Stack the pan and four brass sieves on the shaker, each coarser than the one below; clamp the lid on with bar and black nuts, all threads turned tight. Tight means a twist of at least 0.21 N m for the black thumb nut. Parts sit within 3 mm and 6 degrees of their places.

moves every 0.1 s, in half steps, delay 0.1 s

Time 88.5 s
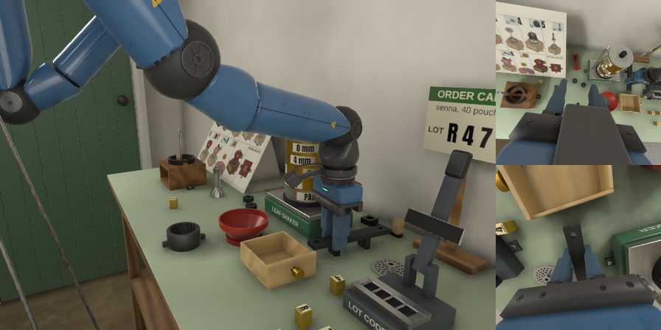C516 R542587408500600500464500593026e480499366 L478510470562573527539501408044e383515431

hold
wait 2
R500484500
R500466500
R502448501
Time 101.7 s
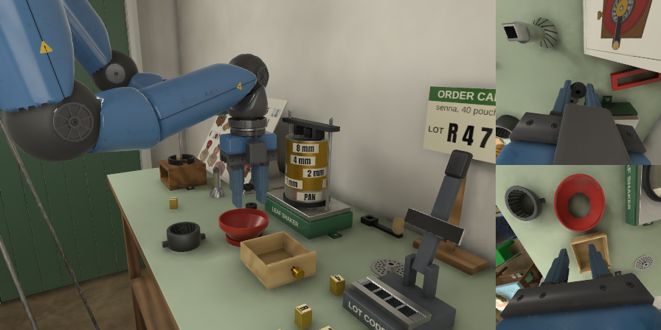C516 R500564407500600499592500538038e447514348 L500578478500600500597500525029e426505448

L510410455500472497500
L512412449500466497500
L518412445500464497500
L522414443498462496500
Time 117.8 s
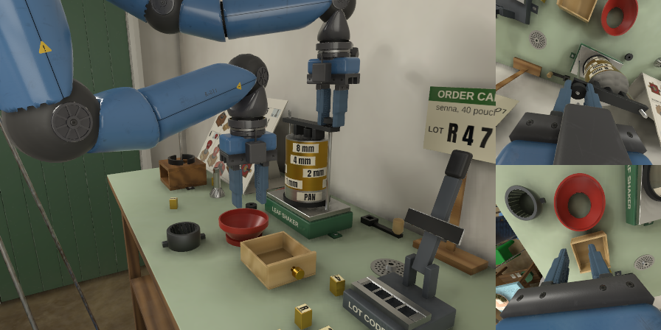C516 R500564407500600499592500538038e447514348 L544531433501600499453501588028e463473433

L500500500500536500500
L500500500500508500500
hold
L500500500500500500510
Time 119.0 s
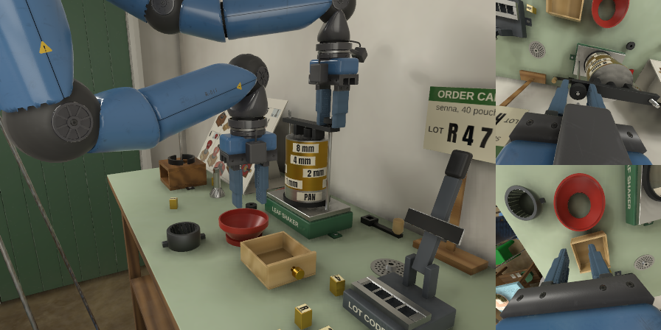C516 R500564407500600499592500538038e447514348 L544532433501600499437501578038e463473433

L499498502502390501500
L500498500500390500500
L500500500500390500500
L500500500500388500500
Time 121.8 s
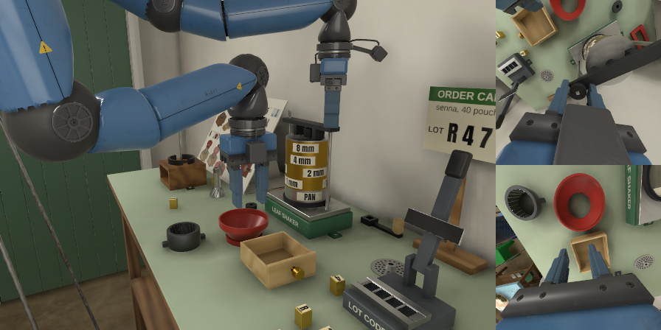C516 R500564407500600499592500538038e447514348 L544532433500600499520501598038e464472433

hold
hold
L500500500
hold
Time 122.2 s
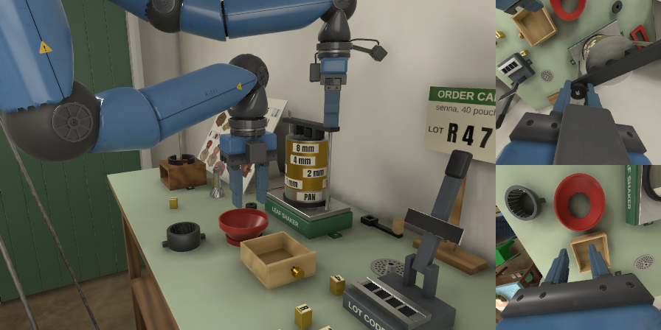C516 R500564407500600499592500538038e447514348 L544531433500600499521501598028e464472433

L500500500500530500500
L500500500500574500500
L500500500500602500500
L500500500500608500500
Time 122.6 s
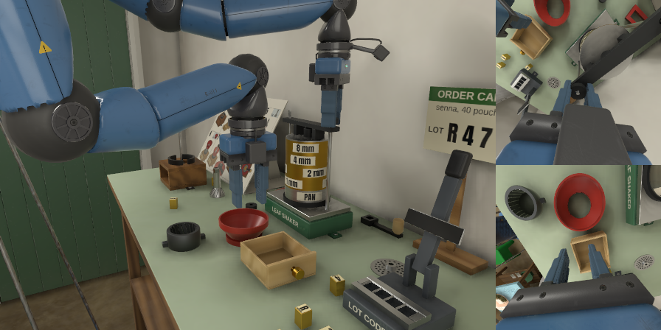C516 R500564407500600499592500538038e447514348 L544531433500600500563501578028e464472433

L500500500500610500500
L500500500500612500500
L498500499500610500500
L498500499498610499500
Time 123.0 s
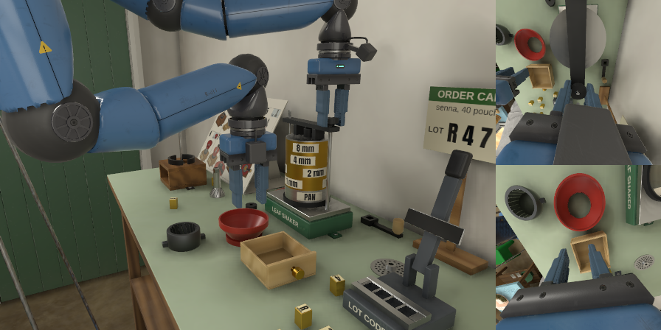C516 R500564407500600499592500538038e447514348 L544532433499600500600501506028e464472432

L498500499498610499500
L498500499500612500500
L498500499500610500500
L498500499500610500500
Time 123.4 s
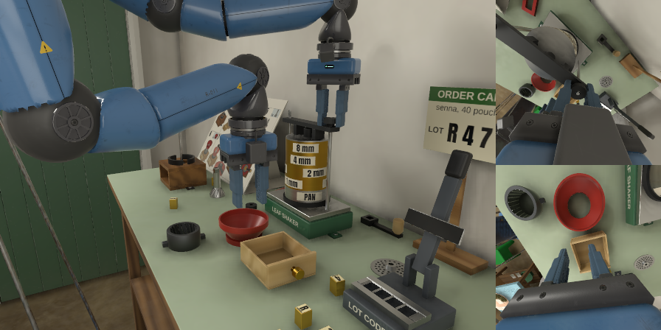C516 R500564407500600499592500538038e447514348 L544532433500600500572500430028e464472432

L497500500500610500500
L497500500500612500500
L497500500500610500500
L497500500500610500500
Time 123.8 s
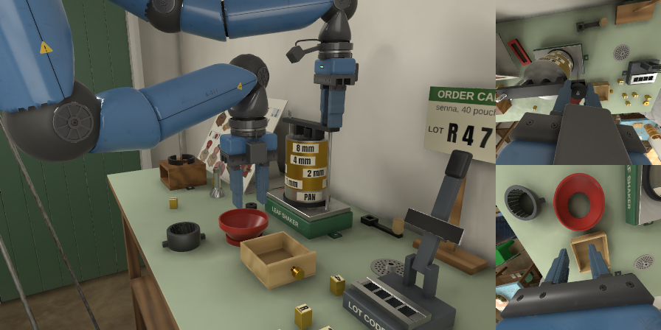C516 R500564407500600499592500538038e447514348 L544532433500600501496501400028e463473432

L497500500500610500500
L497500500499612502500
L499500502499612502500
L499500502500610500500
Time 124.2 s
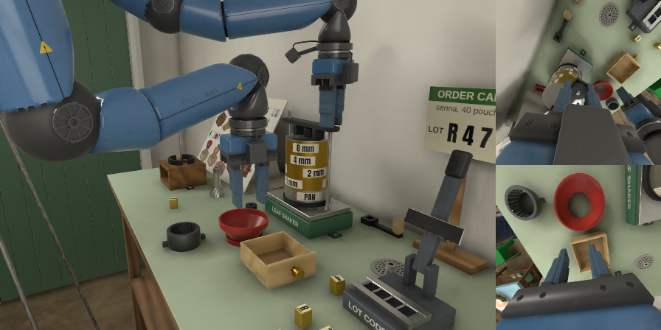C516 R500564407500600499592500538038e447514348 L544532433500600501423501436028e463473432

L499500502500610500500
L499500502500610500500
L499500502500610500500
L499500502500610500500
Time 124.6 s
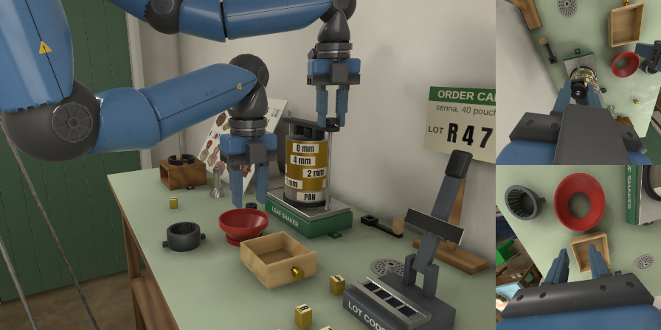C516 R500564407500600499592500538038e447514348 L544532433501600500401501514028e463473432

L499500502500610500500
L499500502500612500500
L500500500500612500500
L500500500500610500500
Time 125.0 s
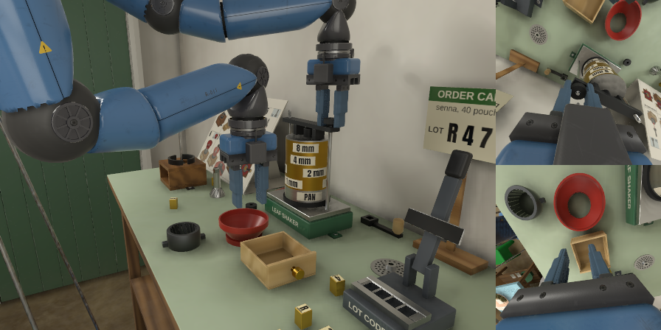C516 R500564407500600499592500538038e447514348 L544532433500600500444500583028e463473432

L500500500500582500500
L500500500500538500500
hold
hold
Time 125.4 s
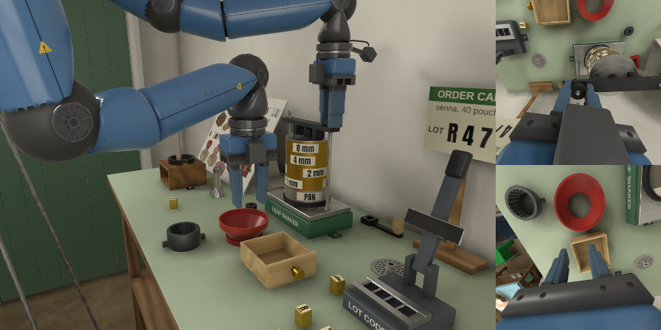C516 R500564407500600499592500538038e447514348 L544532433500600500478500598028e463473432

L500500500500500500510
hold
hold
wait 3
L499500502500490500500
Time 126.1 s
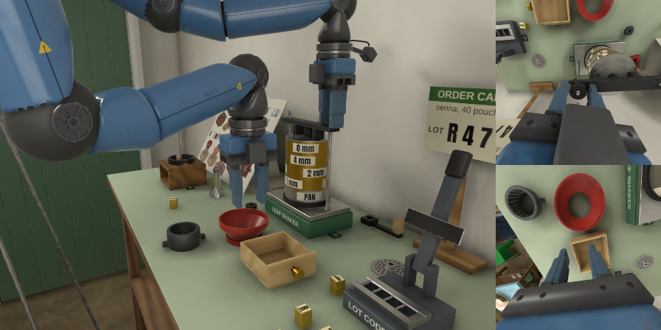C516 R500564407500600499592500538038e447514348 L544532433500600500478500598038e464472432

L499500502500448500500
L500500500500408500500
L498500499500392500500
L498500499500392500500
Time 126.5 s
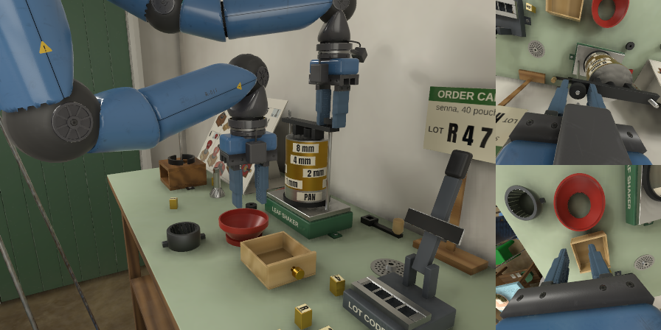C516 R500564407500600499592500538038e447514348 L544532433500600500436500577038e463473432

L498500499500390500500
L500500500500388500500
L500500500500390500500
L500500500500390500500
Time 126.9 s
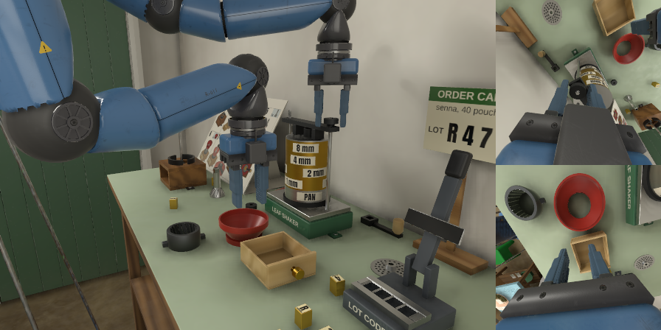C516 R500564407500600499592500538038e447514348 L544532433500600500400500504038e463473432

L498500499500390500500
L498500499500390500500
L500500500500390500500
L500498500500390500500
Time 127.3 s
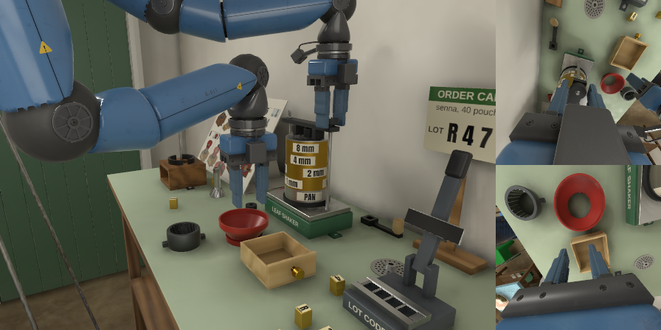C516 R500564407500600499592500538038e447514348 L543532433500600500430500429038e463473432

L500498500500390500500
L497500500500388500500
L497500500500388500500
L500500500500390500500
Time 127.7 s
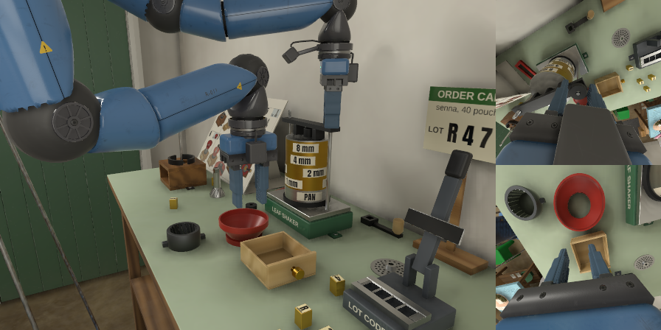C516 R500564407500600499592500538038e447514348 L543532433500600500506500400038e463473432

L500500500500390500500
L500500500500390500500
L500500500500390500500
L498500499500390500500
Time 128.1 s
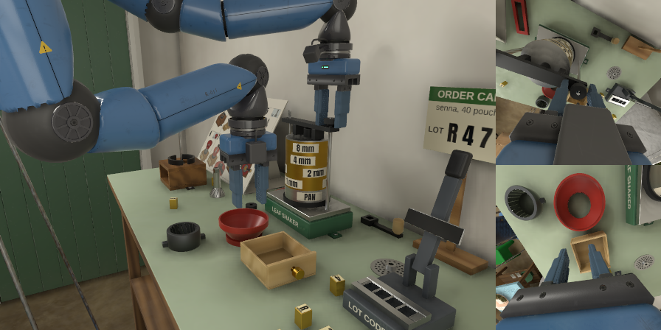C516 R500564407500600499592500538038e447514348 L544532433500600500578500437038e464472432

L498500499500388500500
L498500499500390500500
L498500499500390500500
L500500500500388500500
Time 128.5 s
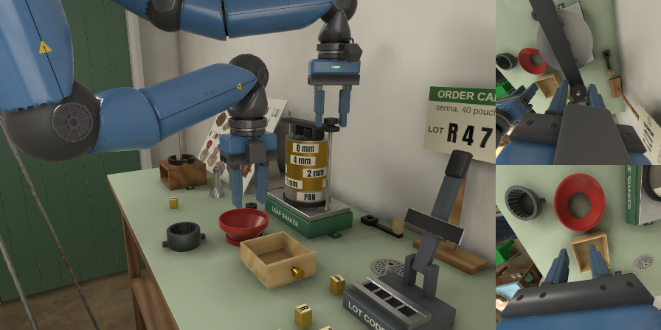C516 R500564407500600499592500538038e447514348 L543532433499600500599501515038e464472432

L500500500500390500500
L500498500500390500500
L500498500501390498500
L500500500501400498500
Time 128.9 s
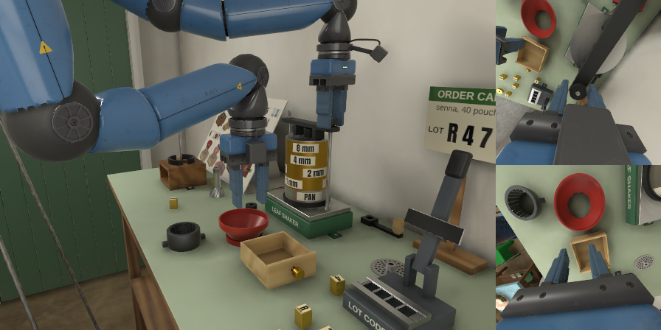C516 R500564407500600499592500538038e447514348 L544532433500600500555500584039e464472433

L497500498500440500500
L497500498499480502500
hold
L499500502500500500462
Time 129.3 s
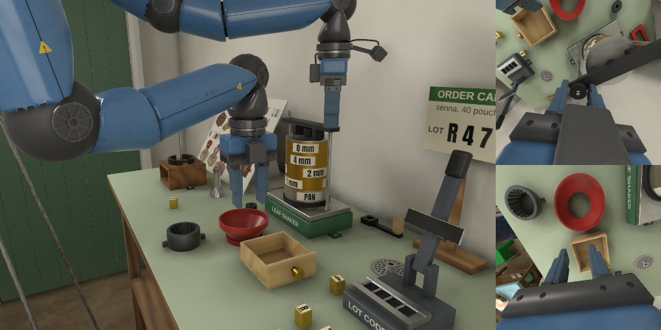C516 R500564407500600499592500538038e447514348 L544532433500600500520500598038e464472433

hold
hold
L500500500
hold
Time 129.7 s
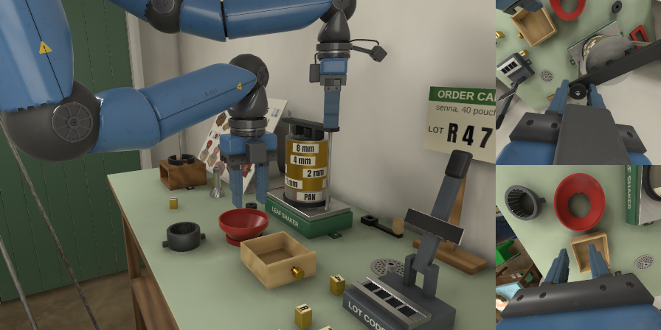C516 R500564407500600499592500538038e447514348 L543532433500600500520500598038e463473433

hold
L500500500500510500500
L500500500500550500500
L500500500500592500500
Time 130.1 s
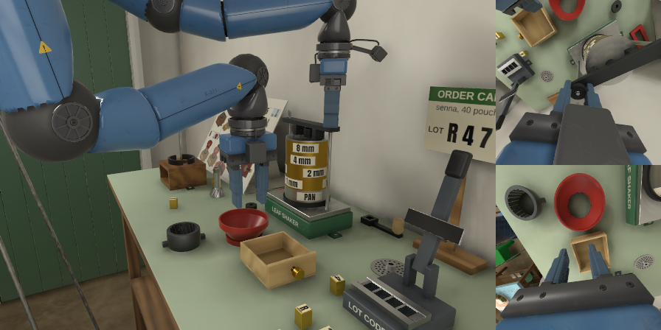C516 R500564407500600499592500538038e447514348 L543532433500600500528500596028e464472432

L500502500500608500500
L500502500500610500500
L500502500500612500500
L498502499500610500500
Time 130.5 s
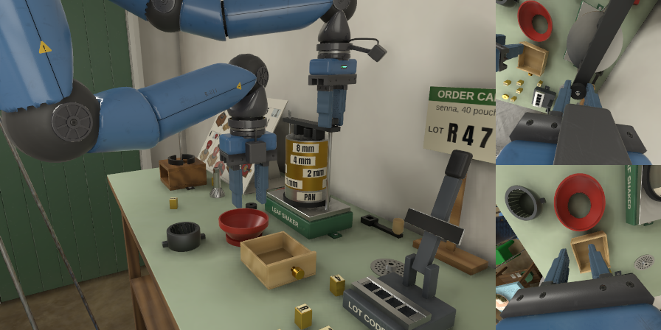C516 R500564407500600499592500538038e447514348 L544532433500600500589500546028e464472432

L498502499499610502500
L498502499499612502500
L498502499499612502500
L498502499500610500500
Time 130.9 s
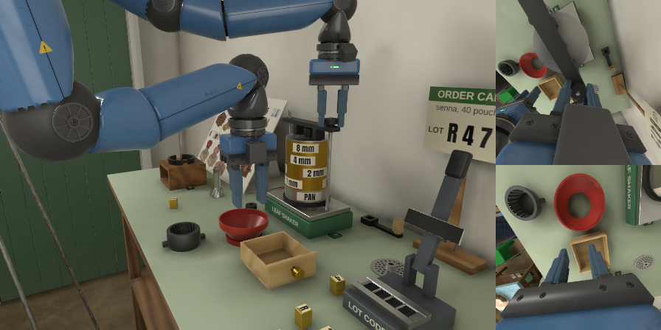C516 R500564407500600499592500538038e447514348 L544532433500600500594500465028e464472432

L498502499500610500500
L498502499499612502500
L497502500499612502500
L497502500500612500500
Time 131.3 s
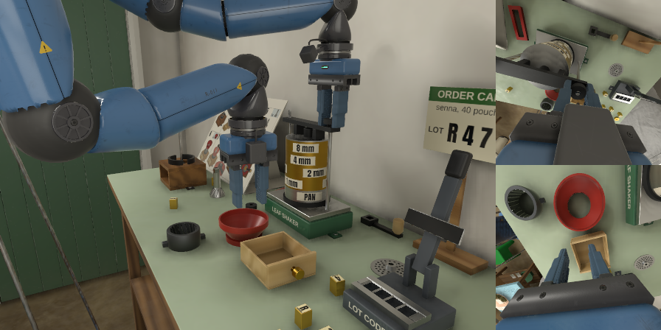C516 R500564407500600499592500538038e447514348 L544532433500600501537501407028e464472432

L497502500500610500500
L497502500500610500500
L497502500500610500500
L497502500499612502500
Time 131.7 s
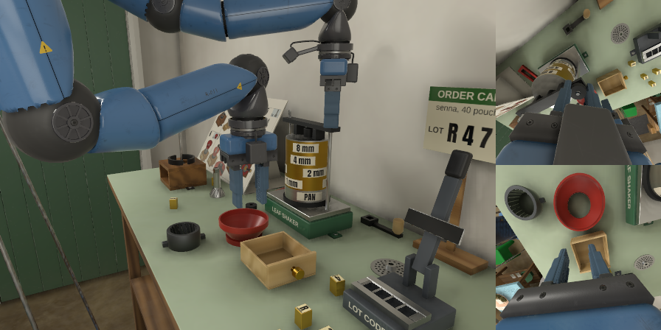C516 R500564407500600499592500538038e447514348 L544532433500600501456501410028e463473432

L497502500499612502500
L499502502500610500500
L499502502499610502500
L499502502499610502500
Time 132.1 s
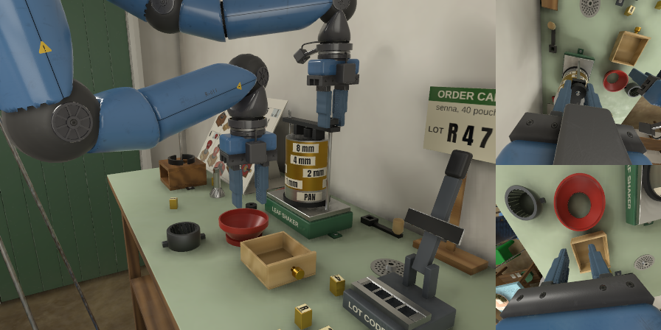C516 R500564407500600499592500538038e447514348 L543532433500600500404500471030e463473432

L497502500500616500500
L500502500500612500500
L500502500498612499500
L500502500498612499500
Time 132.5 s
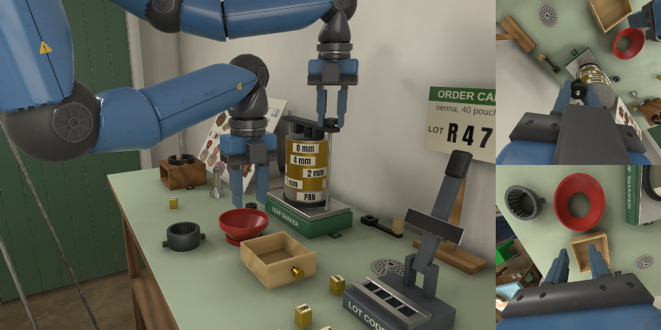C516 R500564407500600499592500538038e447514348 L544532433500600501415500552028e464472432

L500502500498612499500
L500502500497600500500
L500502500497560500500
hold
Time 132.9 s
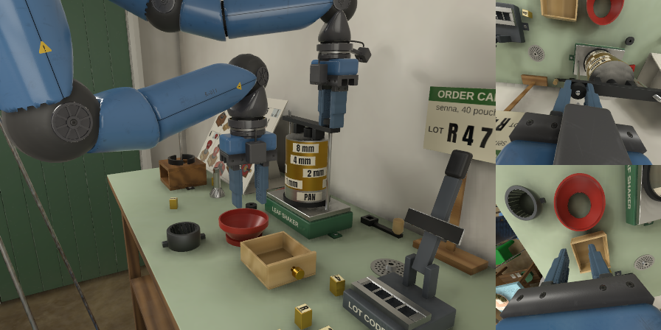C516 R500564407500600499592500538038e447514348 L544532433499600500474499597028e464472432

hold
L500502500498500499512
hold
hold
hold
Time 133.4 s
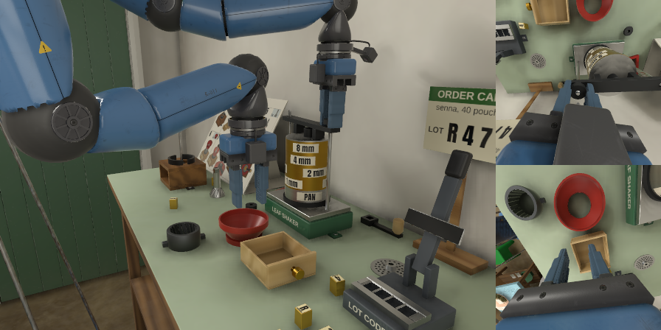C516 R500564407500600499592500538038e447514348 L544532433500600500478500598033e464472432

hold
hold
L499488502
L498470503498498499504
